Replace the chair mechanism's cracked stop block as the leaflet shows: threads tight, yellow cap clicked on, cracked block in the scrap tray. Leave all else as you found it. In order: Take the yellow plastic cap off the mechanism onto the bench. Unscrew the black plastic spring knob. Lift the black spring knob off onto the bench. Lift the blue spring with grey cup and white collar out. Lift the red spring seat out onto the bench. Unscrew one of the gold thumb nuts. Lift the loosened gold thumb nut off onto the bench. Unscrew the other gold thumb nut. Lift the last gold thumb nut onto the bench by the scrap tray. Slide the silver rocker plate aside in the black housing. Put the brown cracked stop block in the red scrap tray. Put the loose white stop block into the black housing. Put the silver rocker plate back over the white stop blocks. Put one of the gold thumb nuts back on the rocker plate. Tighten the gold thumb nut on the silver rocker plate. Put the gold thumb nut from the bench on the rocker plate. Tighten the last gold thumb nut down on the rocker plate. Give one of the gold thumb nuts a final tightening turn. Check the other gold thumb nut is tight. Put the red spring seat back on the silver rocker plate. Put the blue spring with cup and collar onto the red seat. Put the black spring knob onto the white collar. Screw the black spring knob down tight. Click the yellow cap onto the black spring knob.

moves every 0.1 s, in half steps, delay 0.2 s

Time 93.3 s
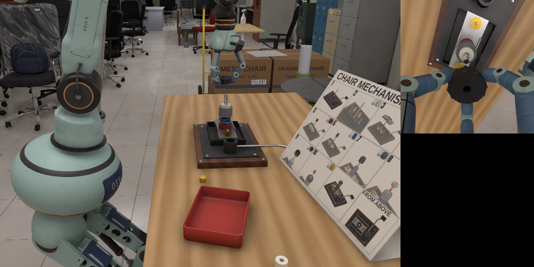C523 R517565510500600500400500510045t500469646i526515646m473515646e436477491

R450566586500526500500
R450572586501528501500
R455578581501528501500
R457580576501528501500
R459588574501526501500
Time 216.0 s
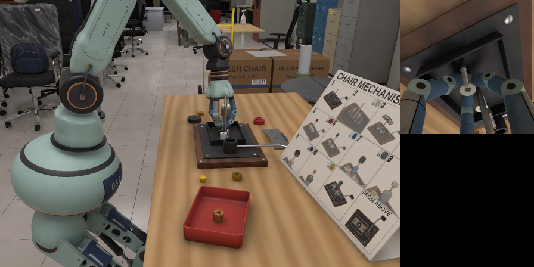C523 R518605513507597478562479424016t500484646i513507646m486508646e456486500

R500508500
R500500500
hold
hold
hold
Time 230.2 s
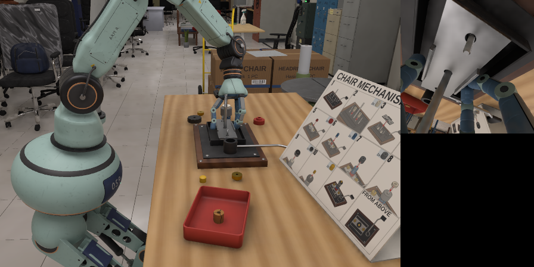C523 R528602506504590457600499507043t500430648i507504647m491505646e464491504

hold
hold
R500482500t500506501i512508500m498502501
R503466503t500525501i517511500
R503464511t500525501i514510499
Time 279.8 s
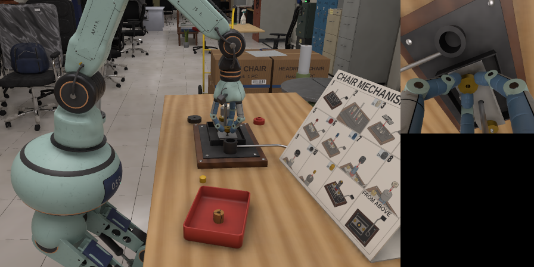C523 R521598489500600500435500576021t500482646i517510647m484509646e451483489

R500508500t500511495
hold
hold
R499502499500548500500
R499502499500598500500
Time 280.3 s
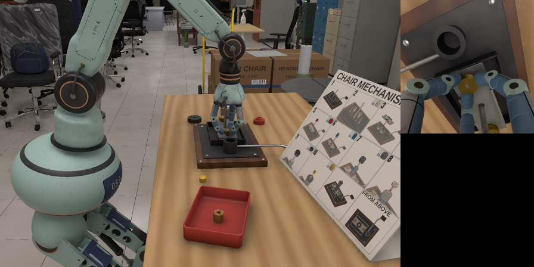C523 R521600489500600500435500576021t500482646i516510647m484509646e452483489

R497502497503616503500
R497502497506620503500
R497502497507620504500
R496502499507620507500
R497502500507618510500
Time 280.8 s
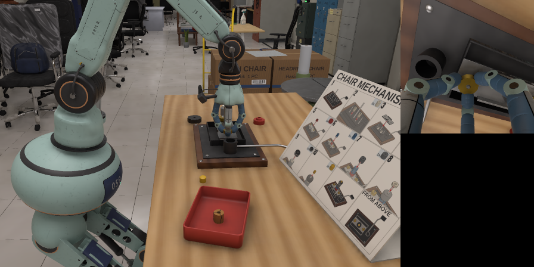C523 R521600489500600503519497598021t500482646i517510647m484510646e452483489

R497502500507618510500
R496502501504620510500
R497500503502618510500
R497500503500618511500i481490489
R497502503500616511500
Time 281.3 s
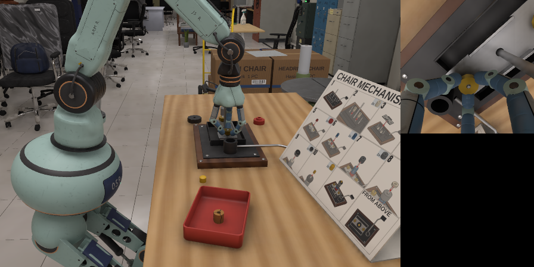C523 R520600488500600508597498525021t500483646i517509647m485510646e452483488

R499502504500618511500
R499500504500618511500
R500500506500618511500
R501502504500618511500i480492489m515491492
R501502504500618511500
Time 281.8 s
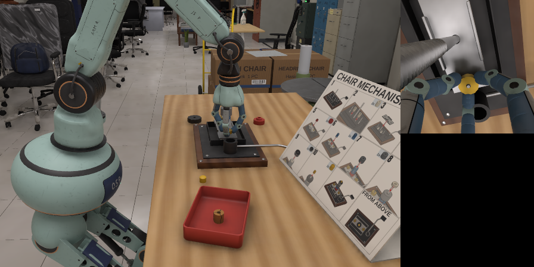C523 R520600489500600508566506425021t500482646i518509647m485510646e452483488

R501500504500618511500
R503500503500616511500
R503502503500620511500
R501502501500618511500
R501500501500616511500
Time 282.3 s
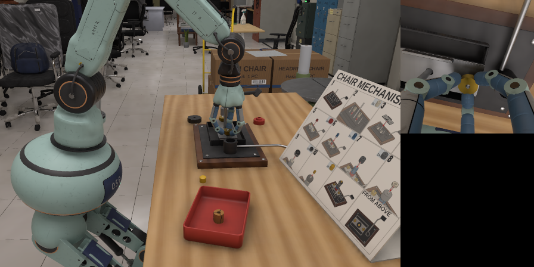C523 R521600489500600508462508408021t500482646i516510646m484510646e453484488

R503500500500618511500
R503502500500610511500
R500502500500568506500
R500500500500524503500
hold
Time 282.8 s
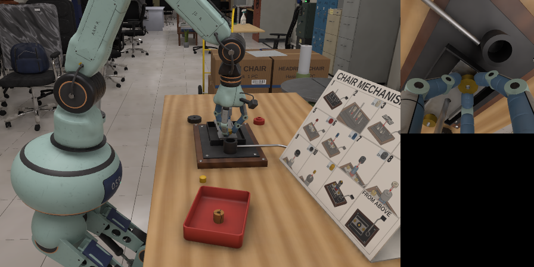C523 R521600489500600509401501487021t500482646i516510646m484510646e453484488

R501502501500500500500t501507497i487494494m513495494
hold
Rt501508497i486493494m514494494
R500500500t500506497i488494495m511495495
R499498499503498500500t500502499i496498498m504498498
R497496500506488500500t500499500i501500500m499500500
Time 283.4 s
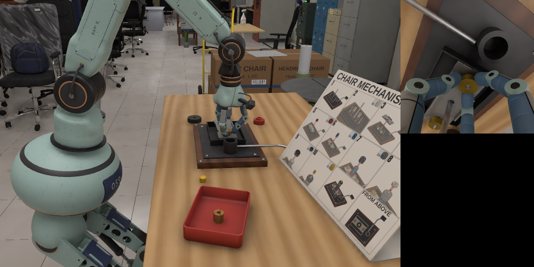C523 R521600489500600508400500491021t500482646i516510646m484510647e453484488

R499494499508448494500t500497500i503502500m497502500
R499494499511408489500t500496500i504503500m496503500
R499496499510390484500t500494500i505503500m495504499
R500498500507384482500i504502500
R501498499505384480500i502500500m498501500
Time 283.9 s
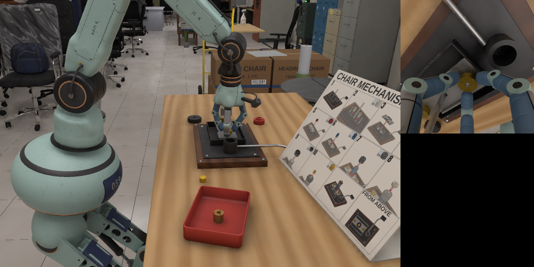C523 R521599489499599514410505456028t500479646i519512646m481511647e453484487

R501498499503384480500
R500500500501386479500
R500500500501386479500
R500500500501386482500
R500500500501386482500
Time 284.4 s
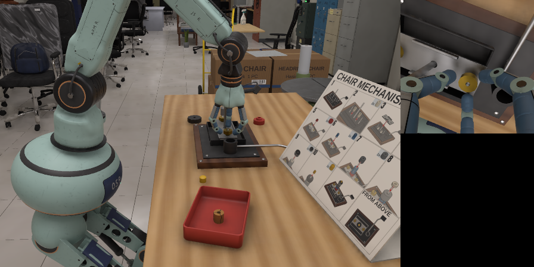C523 R521598489499599517488516402036t500474647i523513646m477513647e453484486

R500500500503386480500
R500500500501386479500
R500500500501384479500
R500500500500384480500
R500500500500384480500
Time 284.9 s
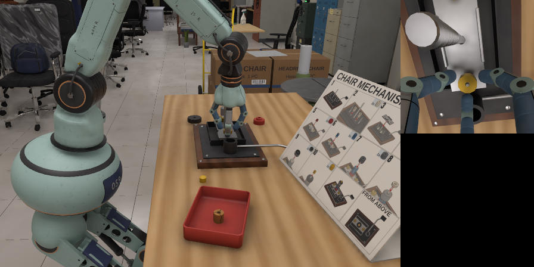C523 R521598489499599517587509452036t500474647i523513646m477513647e453484486

R500500500503386480500
R500500500503384480500
R500500500500384480500
R500500500500384480500
R500500500503386480500
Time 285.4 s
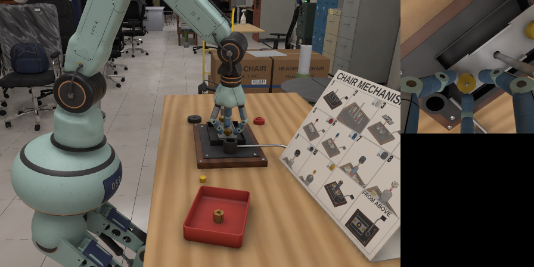C523 R521598489499599517583491555036t500474647i523513646m477513647e453484486

R500500500503384480500
R500500500501386479500
R500500500501384479500
R500500500500384480500
R500502500500386480500
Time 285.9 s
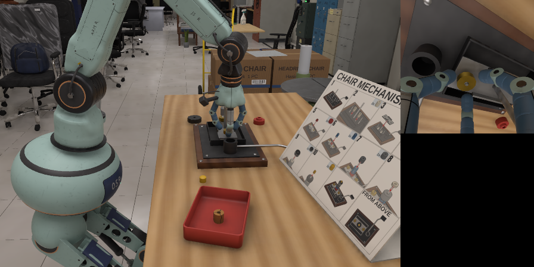C523 R521598489499599517489483598036t500474647i523513646m477513647e453484486

R500504500501394482500
R499504499501432487500
hold
hold
R500500500500500500500
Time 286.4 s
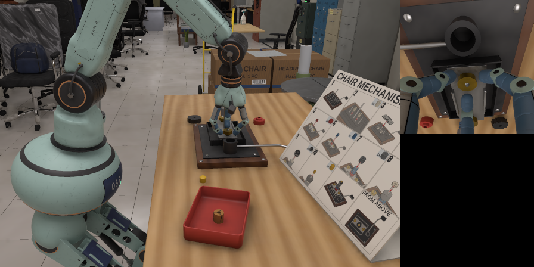C523 R521599489499599516414491551036t500474647i523513646m477513647e453484486

hold
hold
R500502500500502500500t500505500i497498500m505497500
R500504503499504501500
R500502503492504500500t500505500i497498501m505497500
R500500503484504499500t500505500i496498501m505497500
